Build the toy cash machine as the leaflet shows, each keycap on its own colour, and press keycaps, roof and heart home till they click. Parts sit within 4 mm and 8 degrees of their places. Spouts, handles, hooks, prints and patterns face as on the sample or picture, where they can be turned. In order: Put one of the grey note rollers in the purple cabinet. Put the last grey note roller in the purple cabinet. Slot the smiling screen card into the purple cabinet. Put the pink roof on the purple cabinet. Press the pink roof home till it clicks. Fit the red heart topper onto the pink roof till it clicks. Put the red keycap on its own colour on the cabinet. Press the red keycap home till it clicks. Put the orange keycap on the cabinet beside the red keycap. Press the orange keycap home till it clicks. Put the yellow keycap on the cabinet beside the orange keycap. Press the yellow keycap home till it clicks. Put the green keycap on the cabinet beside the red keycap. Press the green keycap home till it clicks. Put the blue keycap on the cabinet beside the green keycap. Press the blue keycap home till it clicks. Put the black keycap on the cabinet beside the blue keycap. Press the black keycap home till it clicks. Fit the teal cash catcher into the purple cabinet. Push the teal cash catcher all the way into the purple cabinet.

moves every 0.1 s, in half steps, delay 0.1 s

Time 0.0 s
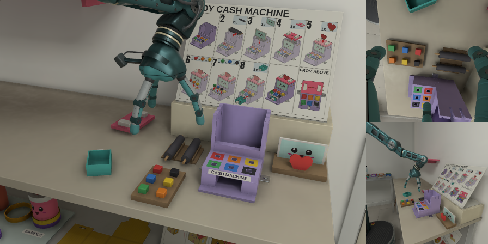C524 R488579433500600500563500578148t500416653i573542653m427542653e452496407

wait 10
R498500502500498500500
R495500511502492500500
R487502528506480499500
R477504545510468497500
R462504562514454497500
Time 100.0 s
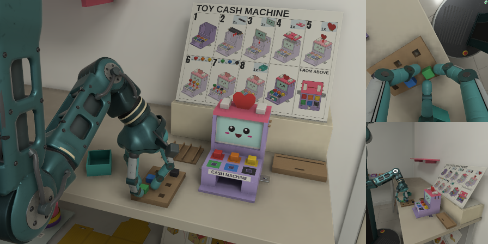C524 R480607407500600500402500480026t500479652i518510653m482511653e445570344

Rt500505500i495497499m505497499
Rt500502499m504498498
Rt500506497i491495495m510494495
Rt500511494i485491491m515491491
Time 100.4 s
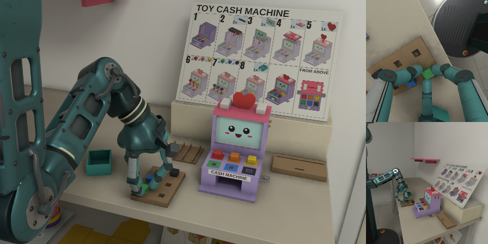C524 R480607407500600500402500480020t500482653i516509653m484509653e445570344

Rt500513494i483490490m517490490
Ri484491491
Ri485491492
Rt500510495i488493493m514492492
Rt500508496i490494495m511493494
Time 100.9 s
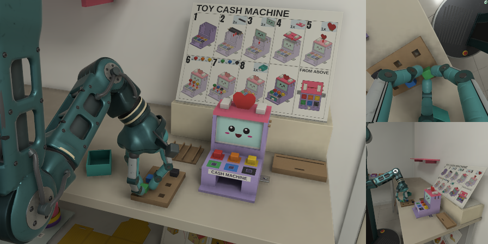C524 R480607407500600500402500480017t500483652i514508652m485508652e445570344

hold
R500498500i490494495
R500482502
R504466504
R527460509504500502500
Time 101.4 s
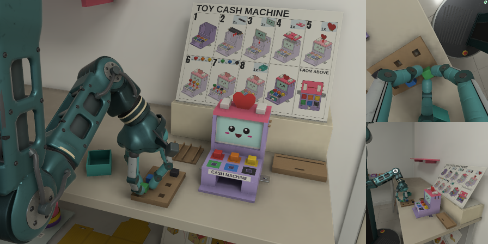C524 R480605407500600500402500480017t500482652i514508652m485508652e445570344

R552462519506500503500
R571466527509500505500
R582468530511500505500
R588470529511500505500
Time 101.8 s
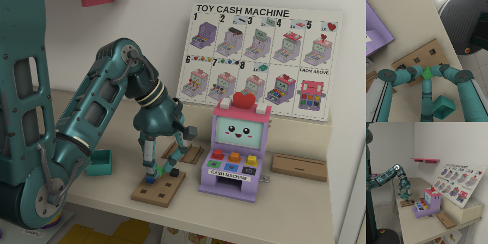C524 R489597411498600504402499480017t500482652i514508652m485508652e447571353

R588472529511500505500
R585484527512500503500
R581496524512500503500
R564508513508500501500t500509496i490493494m512492493
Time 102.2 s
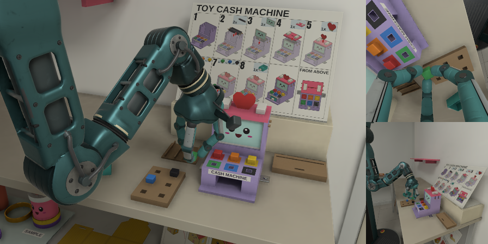C524 R507592418494599512402497479017t500482652i514508652m485508652e457570365

R543512508506500501500t500510495i488492493m513491492
R523510504t500511495i487492493m514491492
Rm514491492
Rm514490492
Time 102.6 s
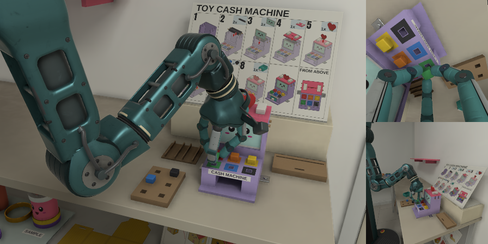C524 R517594420492598517402496479017t500483652i514508652m486508652e462569368

Rm514490492
Rm514490492
R498504498m514490492
R498508498m514490492
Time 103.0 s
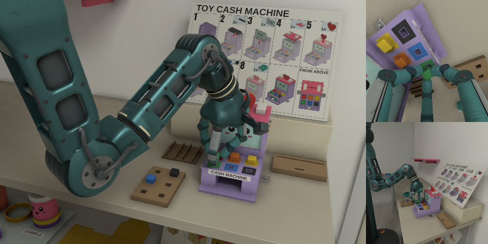C524 R517594420492598517402496479017t500483652i514508652m486508652e462569368

R502508496m513490492
R504506496498500498500i488492493m513490492
R502504498496500496500i488492493m513490492
R498504502492500497500i488492493m513490492
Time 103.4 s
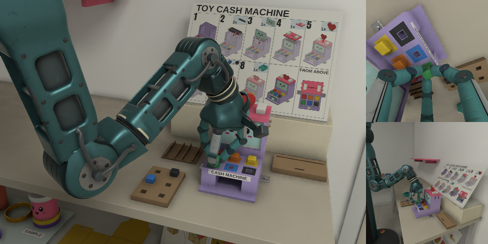C524 R518595419493598517402496479017t500483652i514508652m486508652e461569367

R497506506479498492500t500512495i487491493m514490492
R495508511470498487500t500512494i486491492m515489491
R495506509479500490500i487491492m515489491
R498504504492500497500i487491493m515489491
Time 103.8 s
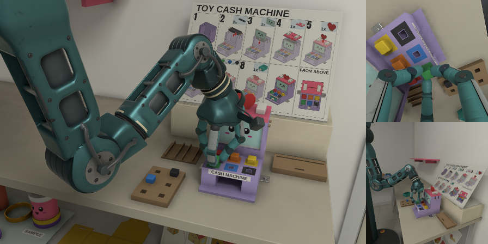C524 R517596420497600506402499478017t500483652i514508652m485508652e462569371

Rt500508496i492494495m510491494
Ri492494495m510491494
Rt500506497i493495497m508493496
Rt500503499i497498499m503498499
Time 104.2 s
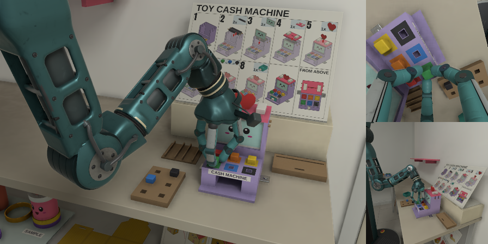C524 R517597420500600500402500478017t500482652i514508652m485508652e462569372

Rt500499500i500500501m499500500
Ri501500500
Rt500498499i501501499m499501499
Ri502501499m498501499
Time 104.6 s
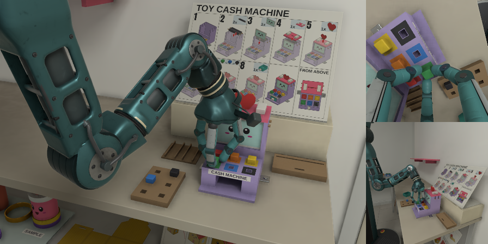C524 R517597420500600500402500478021t500481652i515509653m484509653e462569372

Rt500498500
hold
R500498500t500498501i503502501m497502501
R500486500t500498501
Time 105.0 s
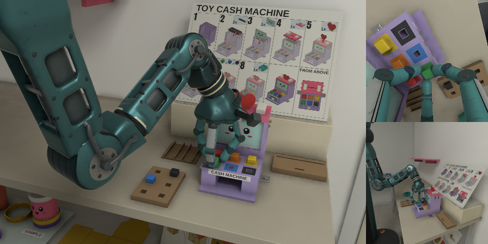C524 R517597421500600500402500478024t500479652i517510652m482510652e462569372

R500472500t500501501i498499501m502499501
R500476500t500504500i496498500m504497500
R500486500t500505500i495497500m505497500
Rt500505500i495497500m505497500
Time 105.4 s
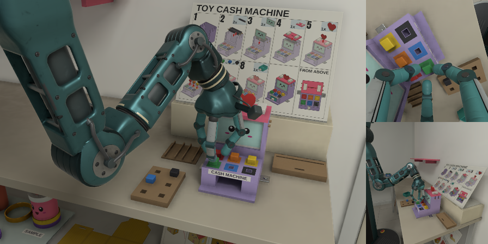C524 R517593421500600500402500478024t500479653i517510653m482510653e463568373

R500498498t500505500i495497500m505497500
Rt500505500i495497500m505497500
R500502498t500505500i496498499m505497499
Rt500501500i498499499m502499499
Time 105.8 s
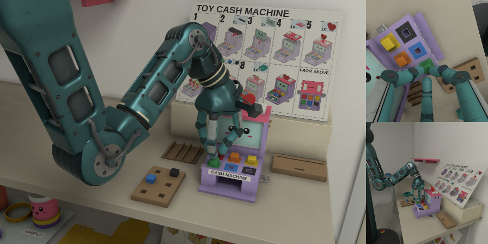C524 R517592420500600500402500478011t500486652i511507653m488507653e463568373

R500504500t500504498i494496497m506496497
R500508500t500502500i499499500m501499500
R500512500t500504499i496498498m504497498
R500518500t500507496i491495494m509495494
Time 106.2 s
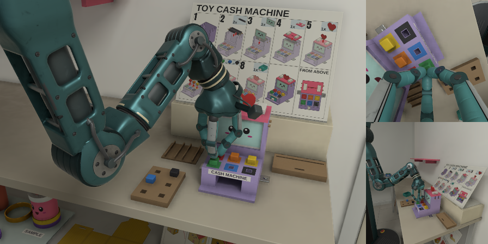C524 R517593420500600500402500478002t500490652i507504651m492504651e463568373

R500522500t500500501i501501501m499500501
R498524498
R498530498t500500501i499500500m501499500
R498532500t500504498i493496496m507496496
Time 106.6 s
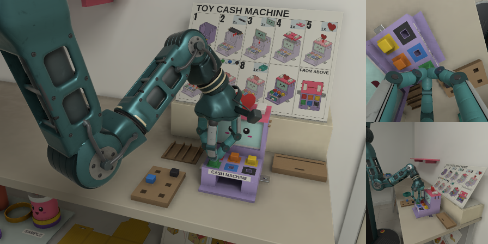C524 R517595420501600501402501478000t500492651i507504651m493504651e462568372

Rt500507496i490494494m510494494
Rt500506497
Rt500508496i488493493m512493493
R498528500t500509495i487492492m513492492
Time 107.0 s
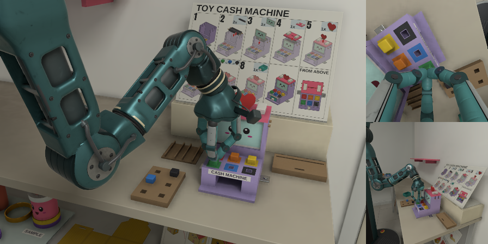C524 R517595420502600501402502479000t500493650i506504650m494504650e462568372

R498512500
R492492499
R466478498t500504498i493496496m507496496
R435472495t500493501i504503500m496503500
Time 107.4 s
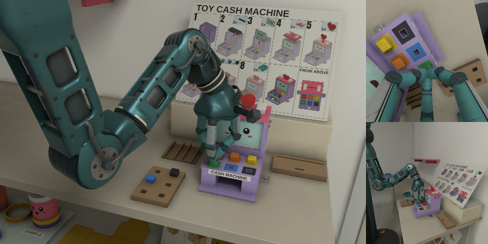C524 R516594420500600500402500479000t500492650i506503650m494503650e462569372

R409494491t500486502i512507502m488507502
R398520491t500487502i513507502m487507502
R400536490
R409540491
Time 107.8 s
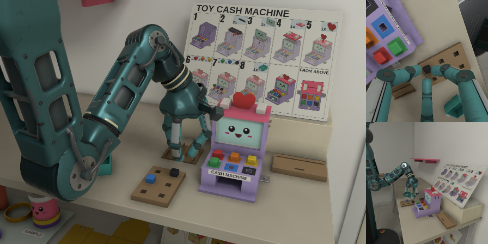C524 R497594419501600500402501478023t500479652i516510652m483510652e454570366

R427536492t500499500
R447528495
R474516499
R492506499
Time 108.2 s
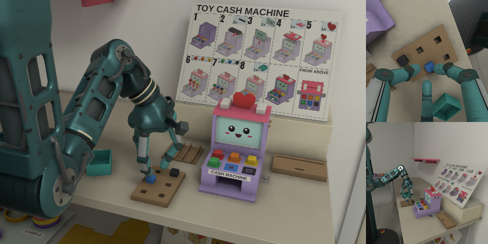C524 R483601417501600500402501478028t500478652i519511652m481511652e449571356

hold
hold
R500512500
R500522498500502500500
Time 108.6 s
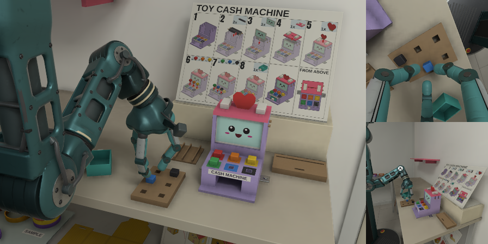C524 R483601417500600500402500478028t500478652i519511652m481511652e448571355

R500526498
R500524500
R500516500
hold
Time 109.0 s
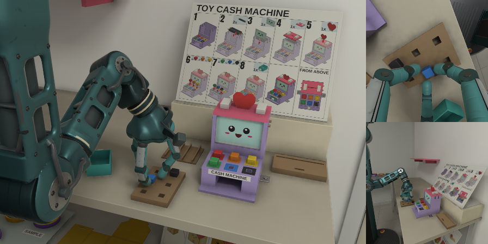C524 R482607417500600500402500479028t500478652i519511652m481511652e448571354

hold
Rt500503500i498499500m502499500
R500500500t500505500i496498500m504498500
Rm504498500
Rt500505500i496498500m504497500
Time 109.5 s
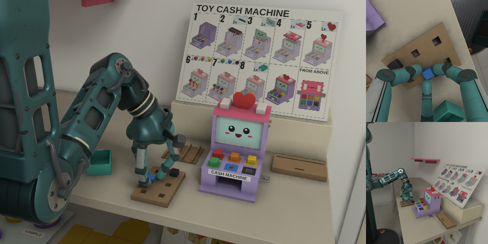C524 R482607417500600500402500479023t500481652i517510652m483510653e448571353

Rt500499500i496497500m505497500
Rt500503499i497498499m503498499
Rt500508496i491495495m509495495
Rt500513494i485492491m514492491
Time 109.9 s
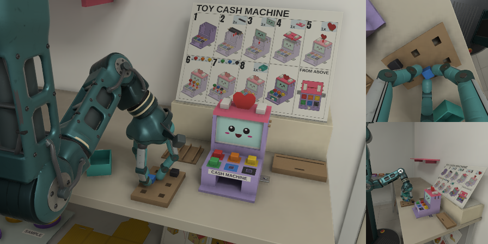C524 R482607417500600500402500479020t500482653i516509653m485509653e448571353

Rt500513493i484491490m516491490
Ri485491491
Rt500512494
hold
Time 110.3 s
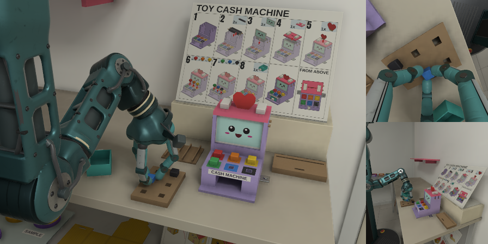C524 R482607417500600500402500479017t500484652i514508652m485509652e448571353

hold
R500482500
R506464501
R532456501504500502500
R562454500506500503500
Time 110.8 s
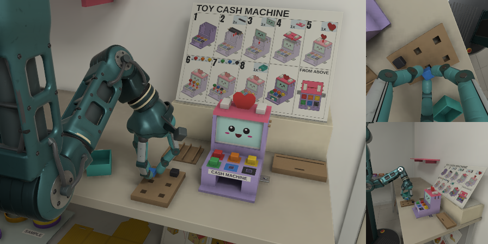C524 R484602417500600500402500479017t500484652i514508652m485509652e448571355

R587454501509500505500
R599456500509500505500
R602456499510500503500
R600460500512500503500
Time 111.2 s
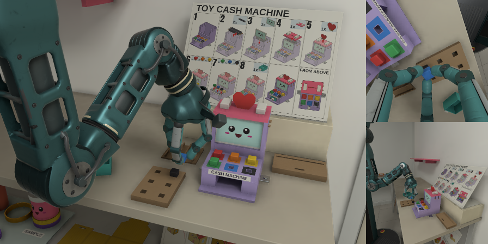C524 R502593417496600507402498479017t500484652i514508652m485509652e453571363

R600482500513502505500
R594506498511502505500
R570526499508500501500
R544534499506500499500
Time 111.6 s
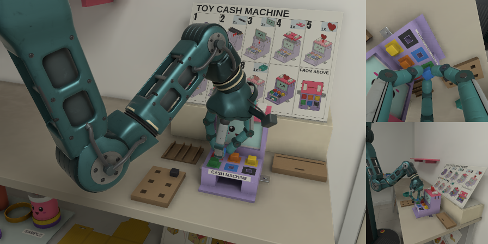C524 R522590417493599515402496480017t500484652i514508652m485509652e465568370

R520524500
Ri486492492m515490491
Rm515490491
Rm515490491
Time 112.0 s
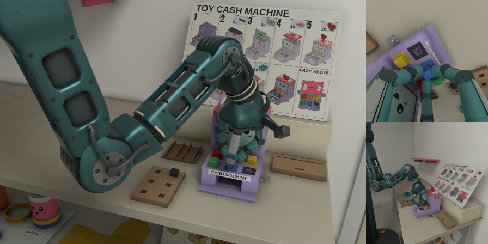C524 R526594417493598517402496479017t500484652i514508652m485509652e467568369

R500502500m515490491
R500506498m515490490
R500508496m515489490
R502508496m515489491
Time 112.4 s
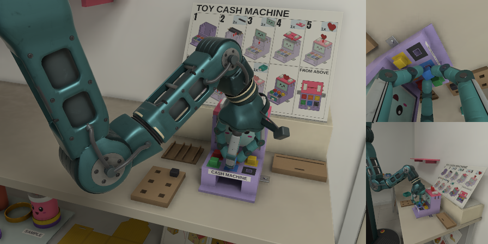C524 R526595417493598517402496480017t500484652i514508652m485509652e466568369

R504506496m515489491
R504504498496498498500m515489491
R500502502490498497500m515489491
R497504506479498490500m515489491
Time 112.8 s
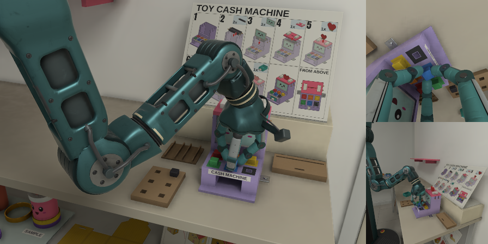C524 R527596416493599515402497479017t500484652i514508652m485509652e466568369

R495506511472498487500m515489491
R497506508479500490500m515489491
Rm515489491
Rm515489491
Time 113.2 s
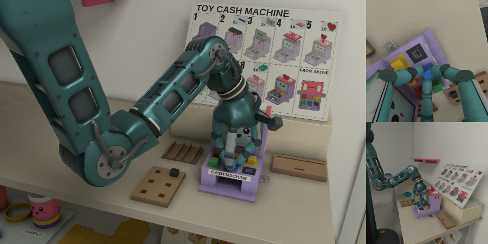C524 R526597418500600501402500478017t500483652i514508652m485509652e466568373

Rm515489491
Rt500509496i490494494m512492493
Rt500503499i496498498m504497498
Rt500499500i501500500m499500500
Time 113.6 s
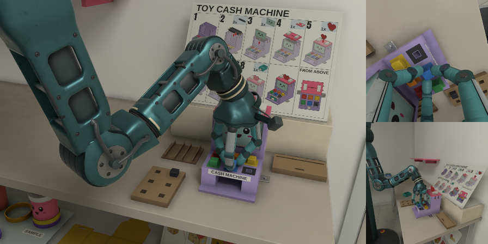C524 R526597417500600500402500479017t500483652i514508652m485509652e466568373

Rt500499500
Rt500498500i501501500m499501500
Rt500498500i502501500m498501500
hold
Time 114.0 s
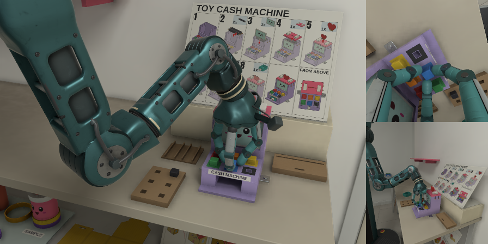C524 R526597418500600500402500479022t500481652i516509652m483510652e466568373

hold
R500498500t500498500i502501500m498501500
R500486500t500497500i503502500m498501500
R500472500t500503500i498499500m502499500
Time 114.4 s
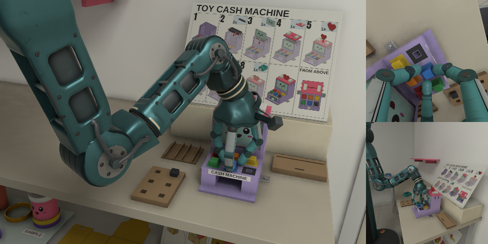C524 R526597418500600500402500479026t500479652i518510652m481511652e466568373

R500474500m504498500
R498486498t500505500
Rt500505500i496498500m504498500
Rt500505500m504498500
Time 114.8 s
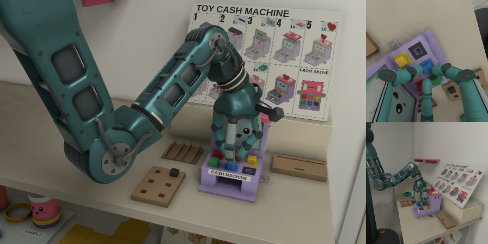C524 R526592417500600500402500479020t500483652i516509652m484509652e467567374

Rt500505500i497498500m504498500
Rt500505500i496498500m504498500
Ri496498500m504498500
R500502498i496498500m504498500
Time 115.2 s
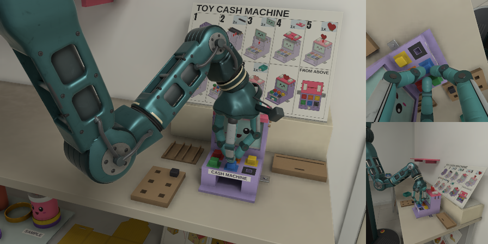C524 R526592417500600500402500479009t500489652i512507652m488507652e467567374

R500508498t500501499i498499499m502499499
R500514498t500506497i494496496m507496496
R500518500t500501500i499499500m501499500
R500520500t500503499i495497498m505497498
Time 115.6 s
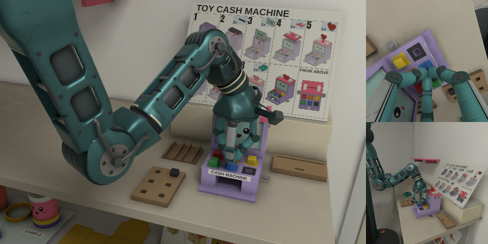C524 R526594417500600500402500479001t500492651i508505650m493504651e467567373

R500524500
R500532500t500506497i491495495m510494495
R500532500t500507496i490494494m511494493
R500532500m511494494
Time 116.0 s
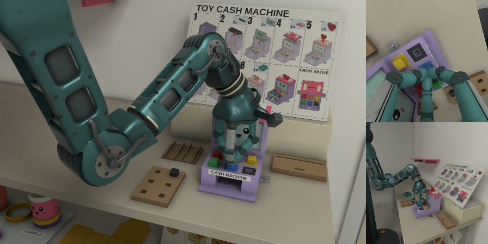C524 R526595417502600501402502479000t500493650i507504650m493504650e466567373

Rt500507497i490494494m511494494
Rt500509496i488493493m513493493
hold
R500518500
R500504500
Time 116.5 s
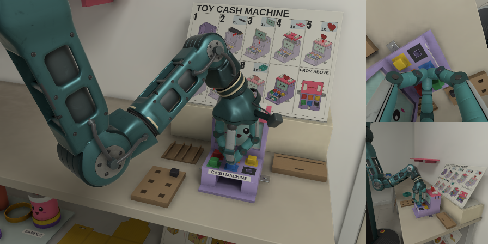C524 R526595417502600501402502479000t500493650i506504650m494504650e466568373

R500492500m513492492
R498482500m512493492
R498482498t500508496i490494494m511494493
R498490498t500497502i502501502m498501502
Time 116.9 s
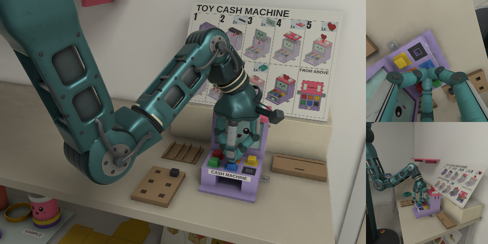C524 R526593417500600500402500479000t500493651i506504650m494504651e467567374

hold
hold
hold
hold
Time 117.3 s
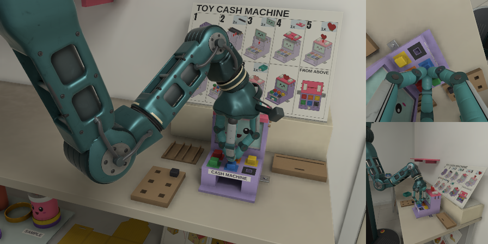C524 R526592417500600500402500479003t500490653i508505652m492505653e467567374

R500500500
hold
R502500500
hold
hold
